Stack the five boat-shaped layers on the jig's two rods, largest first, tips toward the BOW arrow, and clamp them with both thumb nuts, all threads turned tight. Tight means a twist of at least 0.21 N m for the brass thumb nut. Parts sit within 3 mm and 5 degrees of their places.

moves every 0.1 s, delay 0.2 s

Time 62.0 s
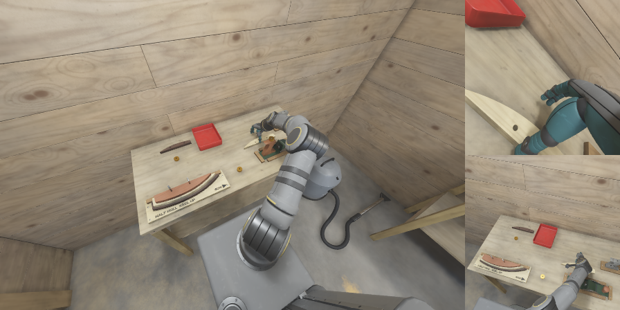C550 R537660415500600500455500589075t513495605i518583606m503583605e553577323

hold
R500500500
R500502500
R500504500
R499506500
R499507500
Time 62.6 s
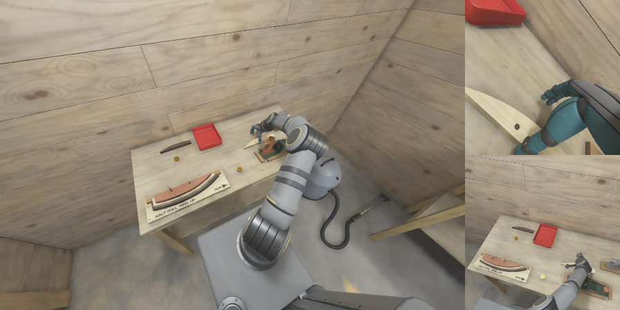C550 R537661415500600500455500589075t513495605i518583606m503583605e553578323

R499507500
R500507500
R500505500
R500504500
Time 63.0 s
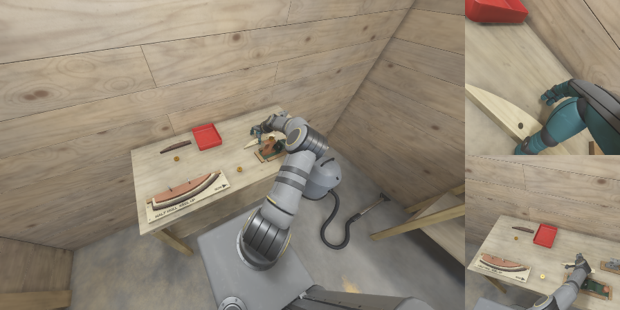C550 R537663415500600500455500589075t513495605i518583606m503583605e553579324

hold
hold
hold
Rt500504500i500496500m500495500
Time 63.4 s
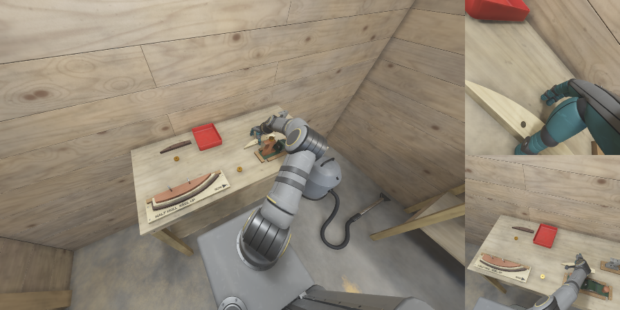C550 R537664415500600500455500589075t513495605i518583606m503583605e553579324

hold
Ri500496500m500495501
Rt500503499i500497499m500495500
Rt500503500i500496500m500495500
Rt500504500i500496500m500495500
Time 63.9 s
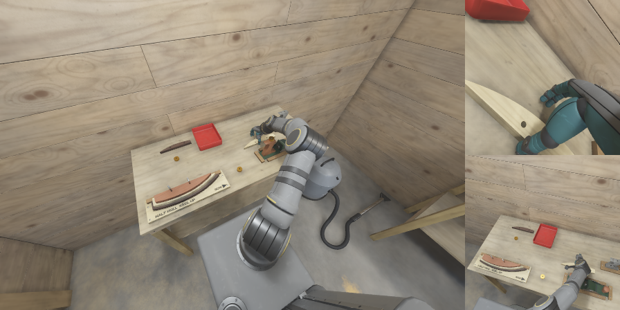C550 R537664415500600500455500589066t513499605i518578606m503578606e553579324

Rt500505500i500494500m500495500
Rm500495500
Rt500504500i500496500m500495500
Rt500505500i500495500m500495500
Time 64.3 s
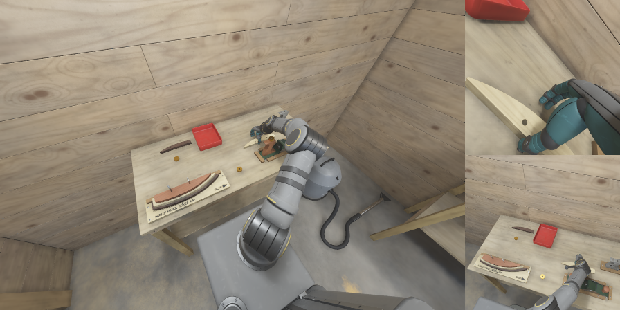C550 R537664415500600500455500589055t513504605i517572605m503571605e553579324

Ri500495500m500495500
Rt500504500i500495500m500495500
Rt500504500i500495500m500495500
Rt500505500i500495500m500495500
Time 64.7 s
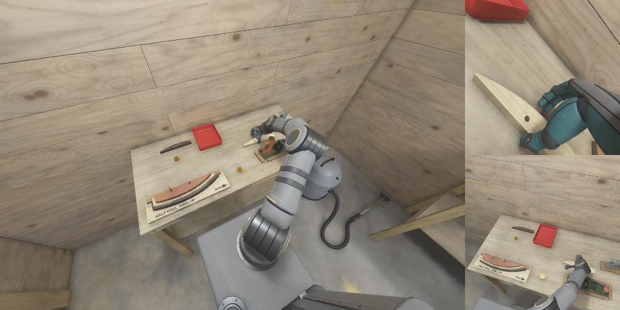C550 R537664415500600500455500589045t513508605i517567605m503566605e553579324

Ri500495500m500495500
Rt500505500i500495500m500495500
Rt500505500i500495500m500495500
Rt500505500i500495500m500495500
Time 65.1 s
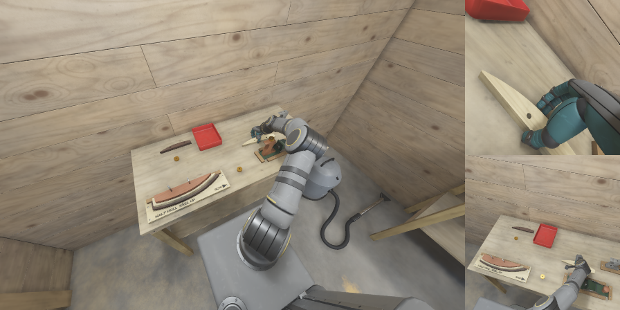C550 R537664415500600500455500589035t513513605i517561605m503560605e553579324

Rt499500500i500495500m500495500
Rt500501500i500499500m500499500
Rt500508499i500497499m500498499
Rt501516497i500494498m500497498
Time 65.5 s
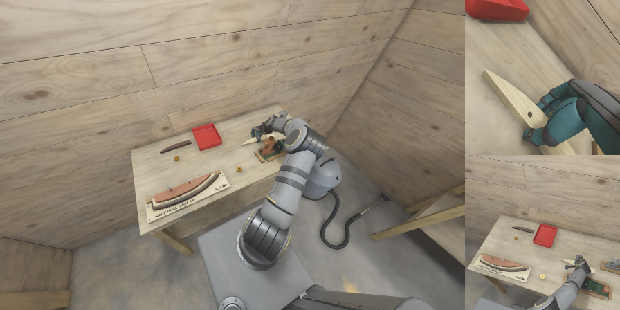C550 R537664415500600500455500589030t513514605i517557605m503557606e553579324

Rt501519496i500491497m500495498
Rt501517496
Rt501517496i500489497m501492497
hold
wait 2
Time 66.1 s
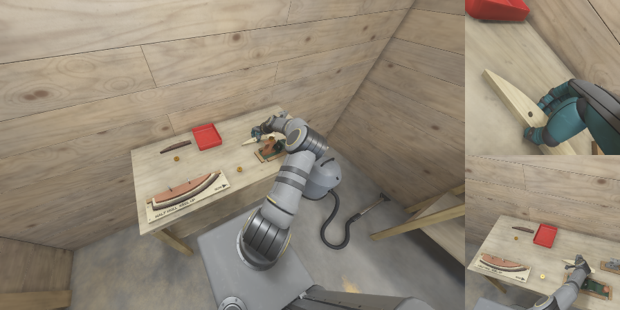C550 R537664415500600500455500589028t513517604i518557605m503557605e553579324

R500500500
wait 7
R500488500
R500474500
R498454499500499500500
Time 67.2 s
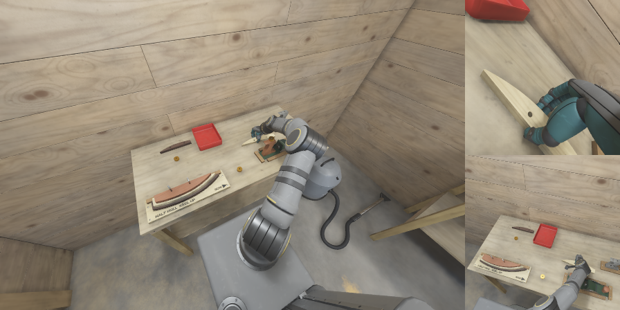C550 R537664415500600500455500589028t513516604i518557605m504557605e553579324

R496439497500497500500
R492430492500491500500
R487430486500485500500
R480442478500477500500
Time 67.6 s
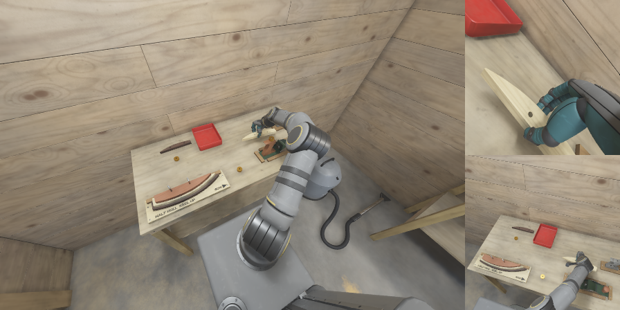C550 R535644414500600500451500587028t513516604i518557605m504557605e551572320

R473458472500471500500t502517496m500493498
R469476469500467500500
R467489467500465500500
R467496467499464500500
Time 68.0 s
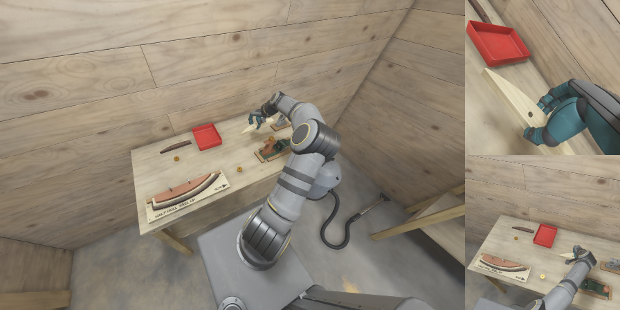C550 R527631406500600501427500569028t513516604i518557605m504557605e551566314

R467499466499464500500
R467500466499464500500
R467500466500464501500
R467500466500465501500
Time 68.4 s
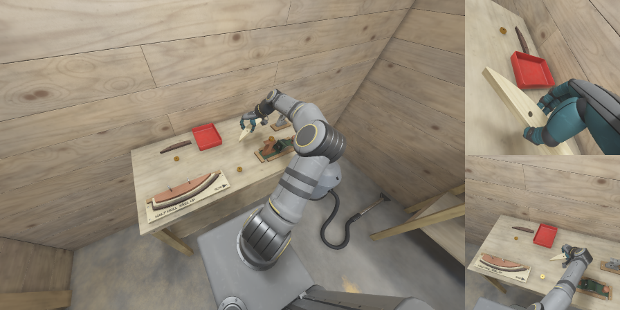C550 R518630396500600500408500540028t514516604i518557605m504557605e553566313

R467500467500465501500
R467500467499465500500e499506507
R466500467499464500500
R467500467499464500500
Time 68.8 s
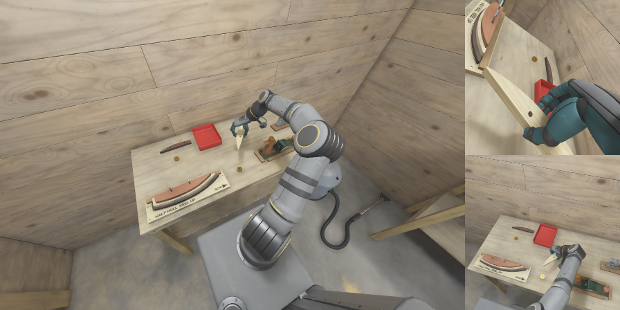C550 R507630384500600501400500498028t514516604i518557605m504557605e553566314

R467500466500464500500
R467500467500465500500
R467499466500465500500
R467500467500465500500
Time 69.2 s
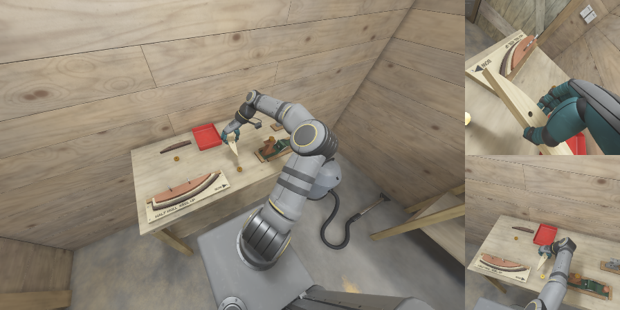C550 R496630374500600501409500460028t514516604i518557605m504557605e551568317

R467499467500465500500
R467499467500465500500
R467499467500465500500
R468500466500465500500
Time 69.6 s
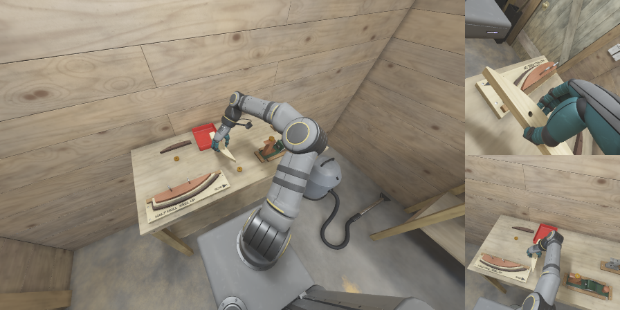C550 R486630363500600501431500428028t514516604i518557605m504557605e546569320

R468500466500465500500
R468499466499465500500
R468499467499465499500
R467499467500465500500
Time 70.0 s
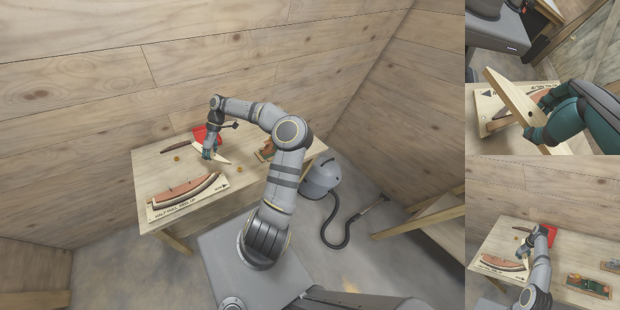C550 R477630354500600501458500409028t514516604i518557605m504557605e539570324

R467499467500465500500
R468499467500465500500
R468499467500465500500
R468500467500465500500
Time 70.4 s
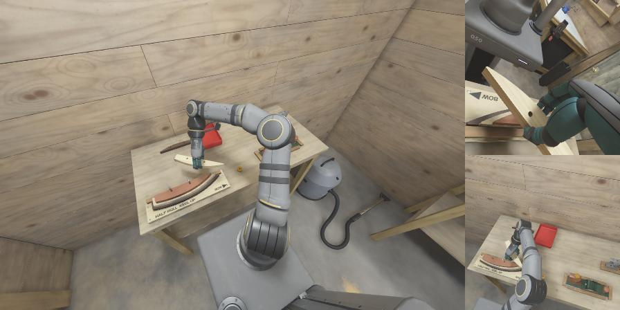C550 R466630343500600500496500400028t514516604i518557605m504557605e529571327

R468500467500466500500
R472499472500470500500
R478499477500477500500
R487499486500485500500
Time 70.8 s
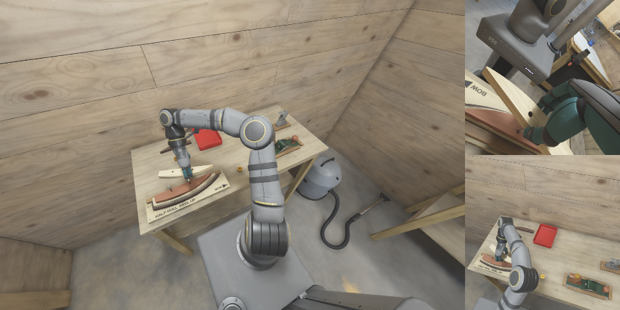C550 R455630332500600500537500407028t514516604i518557605m504557605e517574328

hold
hold
hold
hold
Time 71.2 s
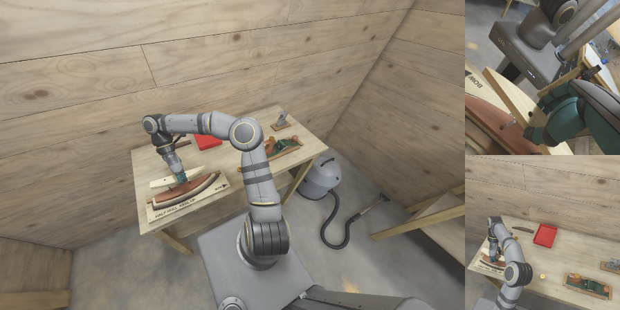C550 R453630329500600500545500411028t514516604i518557605m504557605e512575328

hold
hold
R502500501
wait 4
R501500501500498501500t501519496m500492497
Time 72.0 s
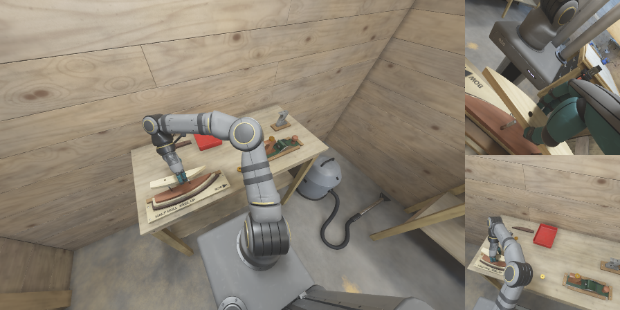C550 R453630329500600500545500411028t514516604i518557605m504557605e512574328

R501502501499495502500
R501503501499493503500i499489497
R501504502498492503500
R502504502498492503500
R502505502498493502500
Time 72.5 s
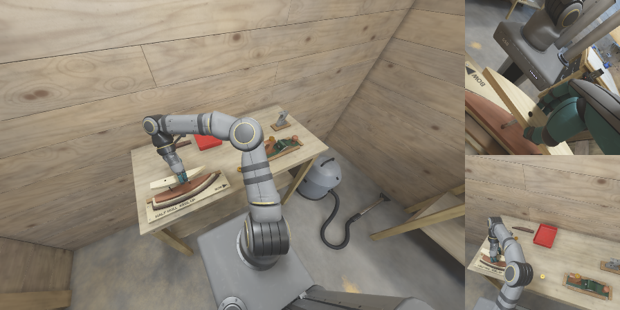C550 R453631330498600499551500414028t514516605i518557605m504557605e512575329

R502507501499495502500
R501508501
hold
R500503501500499500500
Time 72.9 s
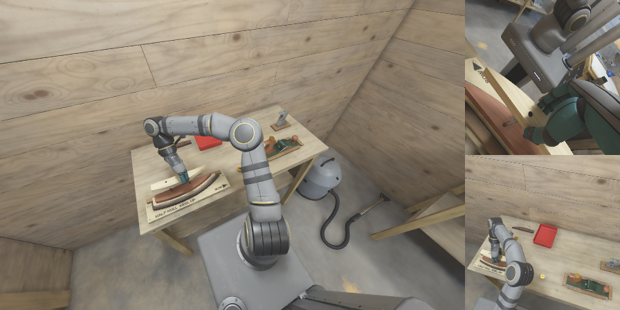C550 R453634330496600497556500417028t514516605i518557605m504557605e513576329

hold
hold
hold
hold
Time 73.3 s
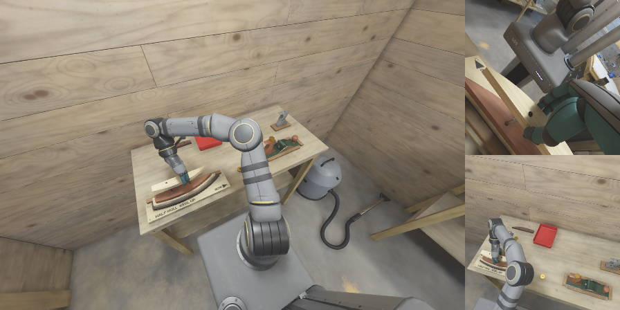C550 R453634330496600497557500418028t514516605i518557605m504557605e512577330

R501500500
hold
R501502500500499500500
R501503500
R501505500
R501505500
R501506501
R500506501
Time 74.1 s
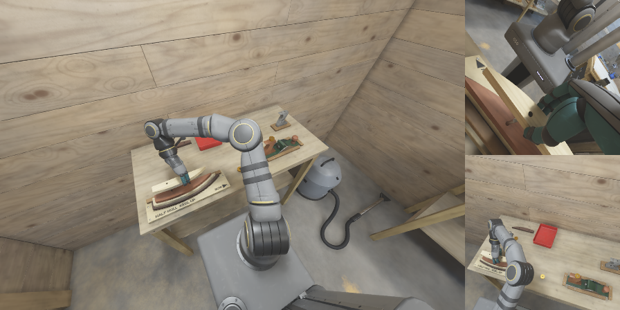C550 R454636330496600497557500418028t514516605i518557605m504557605e512577330

R500507501
R500507500
R501507500
R501506500
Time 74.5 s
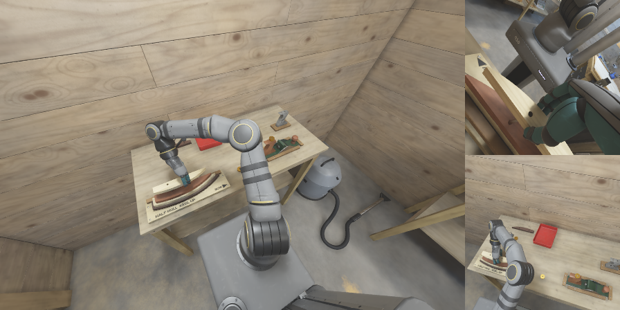C550 R453638330496600497557500418028t514516605i518557605m504557605e512578330

R501506500
R500505500
R500505500e501505503
R500505500
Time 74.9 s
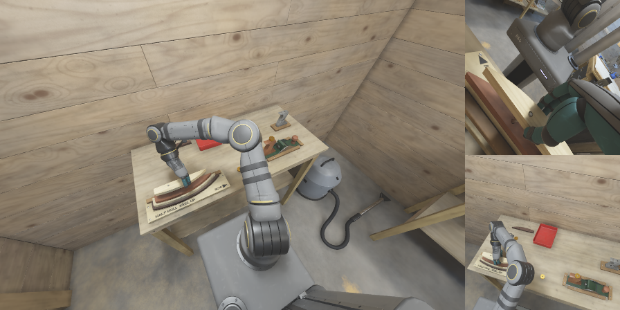C550 R453640330496600497557500418028t514516605i518557605m504557605e512579331

R501505501
R501506501
R501506501
R501507500
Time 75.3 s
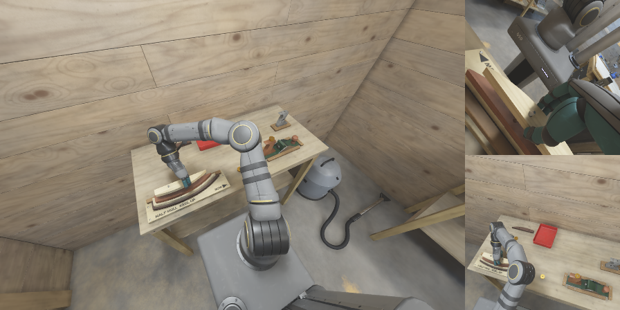C550 R453642330496600497557500418028t514516605i518557605m504557605e512580331

R500507500
R500507500
R500507500
R501507500
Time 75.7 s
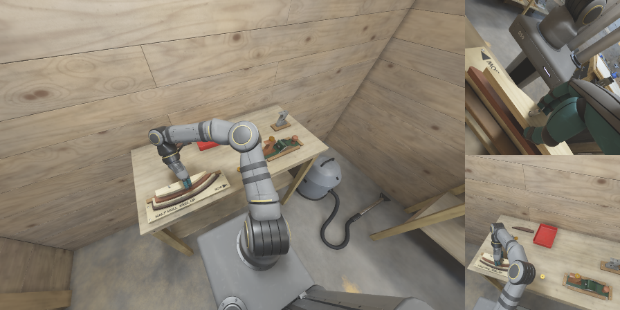C550 R453644330496600497557500418028t514516605i518557605m504557605e512581332

R501507500
R501505500
hold
hold
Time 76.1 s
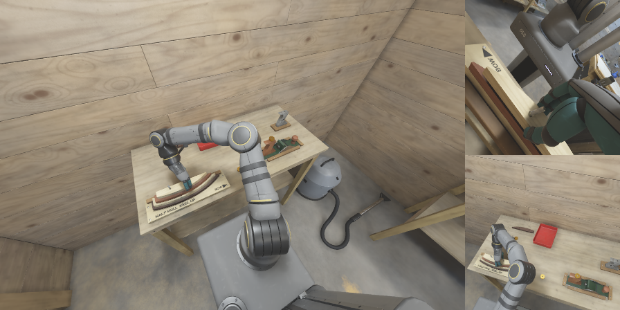C550 R453647330496600497557500418028t514516605i518557605m504557605e511582332

hold
Rt500515497i500491498m500494498
Rt500506499i500497499m500497499
Rt500499500i500501500m500501500
Rt500499500i500501500
Rt500498500i500502500m500502500
Rt500498500i500502500m500502500
Rt500496500i500506500m500506500
Rt500494500i500509500m500510500
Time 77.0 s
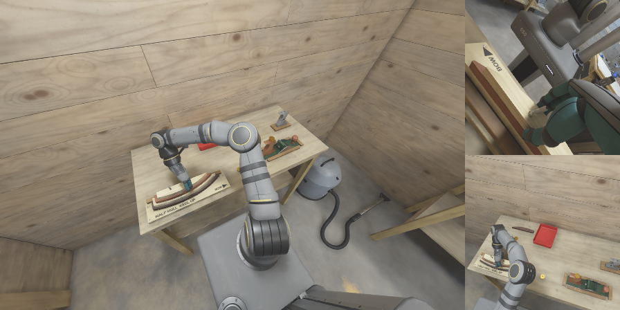C550 R453647330496600497557500418033t514514605i518559605m504559606e511582332

Rt499496500
Rt499499500
Ri500502500
hold
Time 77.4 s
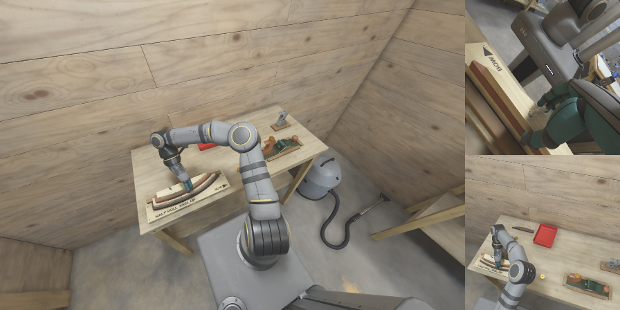C550 R453647330496600497557500418046t513510605i518568605m504569606e511582332

R501498501
R501488501
R501477501500502501500
R501475500501512502500
R501483500502525503500
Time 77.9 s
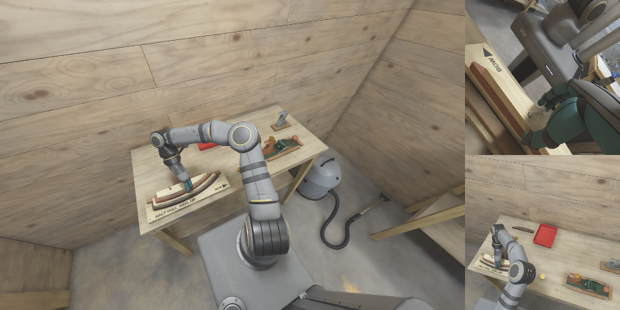C550 R454643330495600497557500418046t513510605i518568605m504569606e512581332

R501492501503535506500
R501498501504540508500t500502500i500498500m500497500
R500499503504542511500m500499500
R500499504503542512500t500508499i500495500m500497499
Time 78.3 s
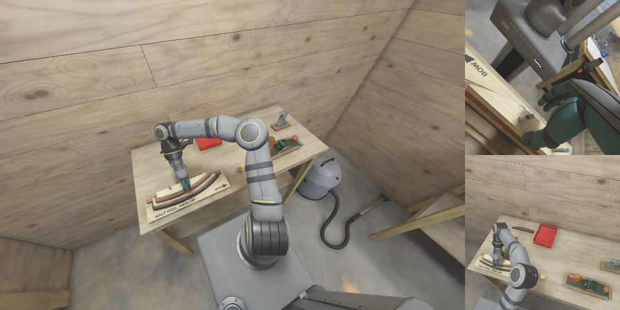C550 R453640330489599504524507403044t513510605i518568605m504568606e520576330

R499499506501542511500t500504500i500497500m500497500
R498499508498542509500t500505499i500496499m500497499
R496500511495543507500t500499500i500499500m500499500
R495500514493543506500t500499500m500499500
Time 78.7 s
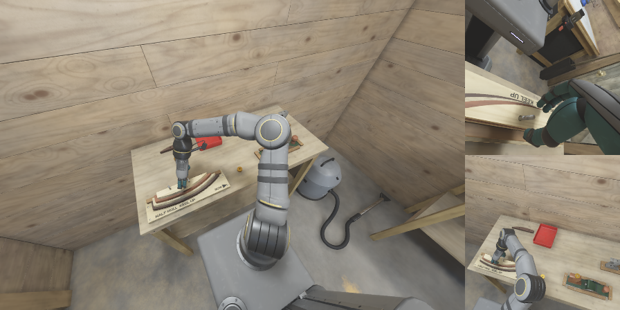C550 R453640332482598512483509402036t513515604i518564605m504565605e532570326

R494500517493543506500
R493500520493543506500i500501500
R491499522493542506500
R490499525493542506500
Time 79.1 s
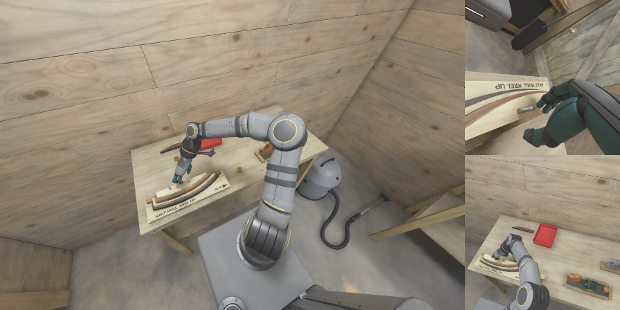C550 R451640337482598513439500420036t513515604i518564605m504564605e539567322

R488499528494542506500
R487500532494543507500
R486500535494543507500
R485500539494543507500
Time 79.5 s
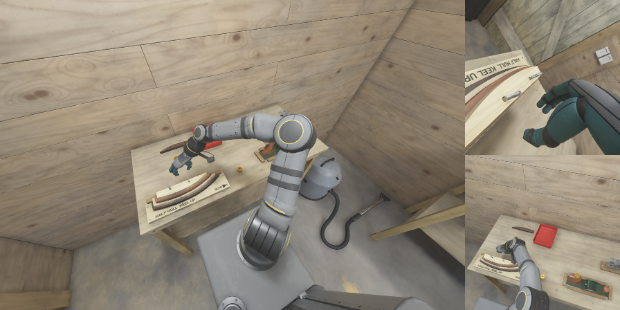C550 R447640345483597514410490457037t513515604i518564605m504564605e540565319

R483500542495543507500
R481500545495542507500
R479500549495542508500
R478499553495542508500
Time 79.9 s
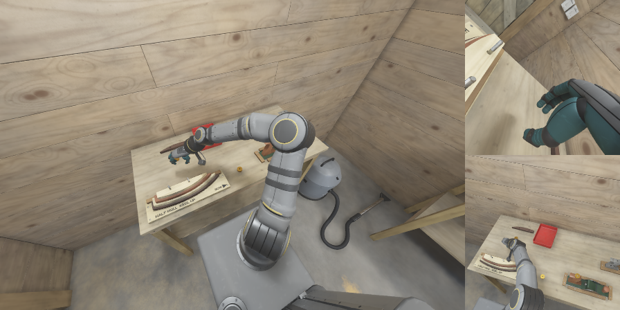C550 R441641360483597516402481509037t513515604i518564605m504564605e535562317

R477500555494541506500
R476499556493539504500
R476498555492536501500
R476495553491533498500e419511481
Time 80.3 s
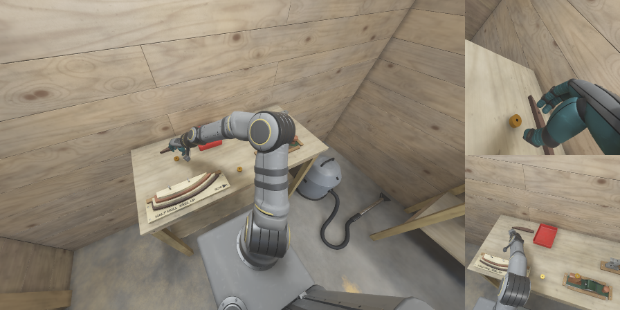C550 R435642375483597516415478547037t513515604i518564605m504564605e519560316

R477494551490530496500e422523485
R477495550490528494500e430536493
R478498549491527493500
R478502547492525493500
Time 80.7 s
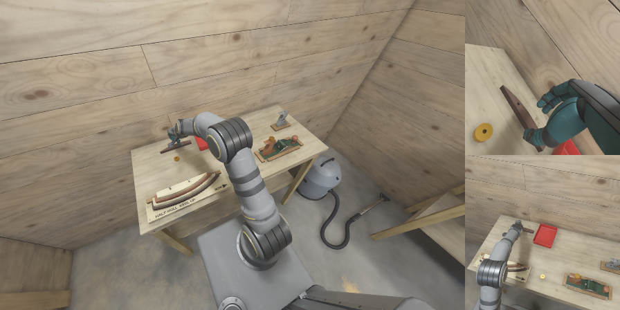C550 R428641393491599507439489578037t513515604i518564605m504564605e495565312

R481512536494520493500
R487524522496512495500
R493525509498506497500
R498517503
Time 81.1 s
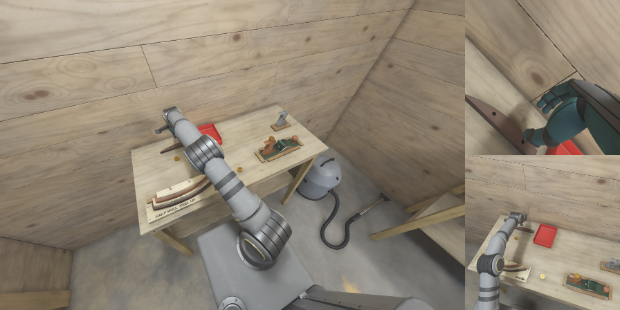C551 R423645404499600500456499590037t513515604i518564605m504564605e482585317

R500507501
hold
hold
hold
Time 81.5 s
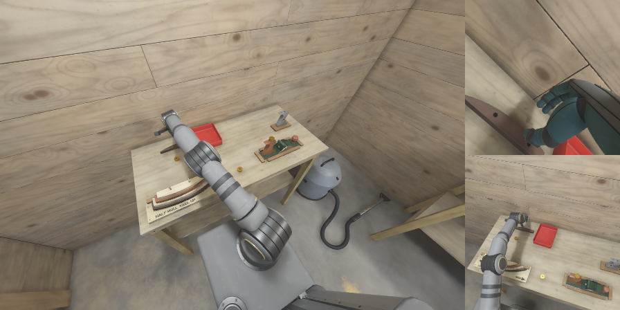C550 R422648405499600500457499590037t513515604i518564605m504564605e481589318

R501509498500499499500
R500519496499498499500
R500530495
R500534496
R501531497
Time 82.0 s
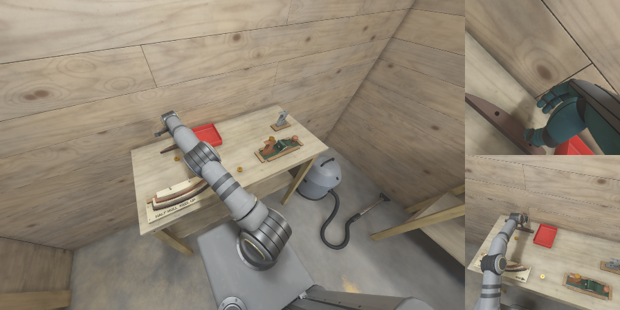C550 R422653404500600500456500590037t513515604i518564605m504564605e480590319

R501526498t500503500i500498500m500497500
R501519499t500505500i500496500m500495500
R501513500i500496500m500495500
R501508501t500504500i500496500m500495500
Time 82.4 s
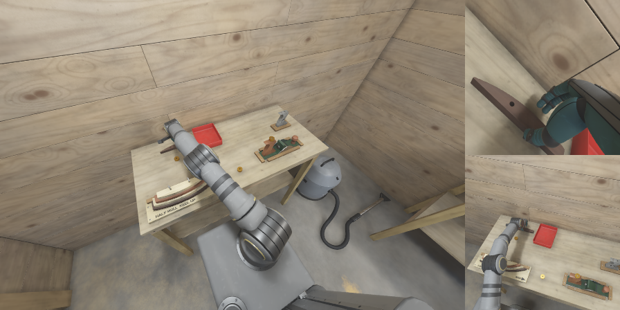C550 R422662403500600499455501589033t513517604i518563605m504562605e479593319

Rt500504500i500496500m500495500
Ri500496500m500495500
Rt500501500i500496500m500495500
Rt500499500i500496500m500500499
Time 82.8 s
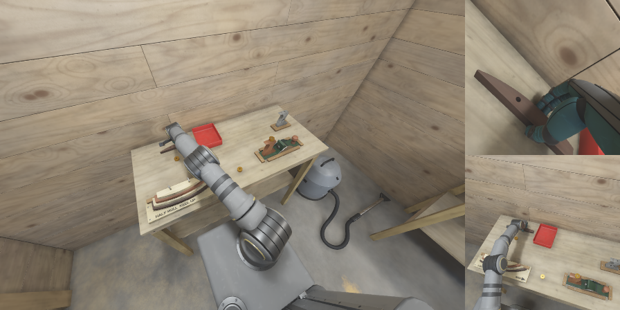C550 R422664403500600499455501590024t513520605i518558605m504557606e479594319

Ri500496500m500501499
Ri500496500
Rt500506499i500499500m500497500
Rt501511498i500497499m500495500
Rt501515497i499494498m500494499
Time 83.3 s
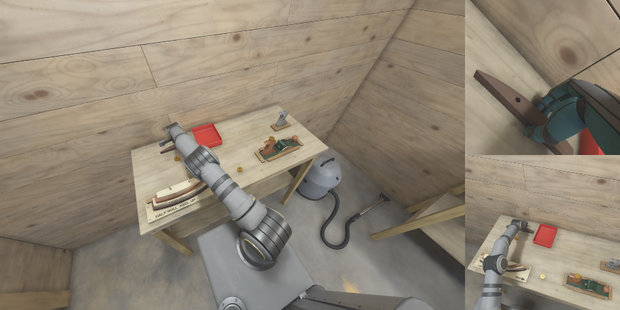C550 R422664403500600499455501590024t513518605i518554605m504557605e479594319

Rt501513497
Rt501513497i499492498m500494498
R501493500t501512497i500493498
R501482500
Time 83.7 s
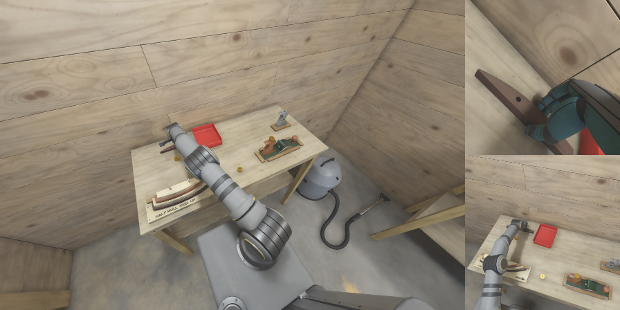C550 R422664403500600499455501589021t513521604i517555605m504555606e479594319

R501464499500499500500t500511497m500495498
R501446498500498500500i500494498
R502433495500494500500
R504427490500488500500
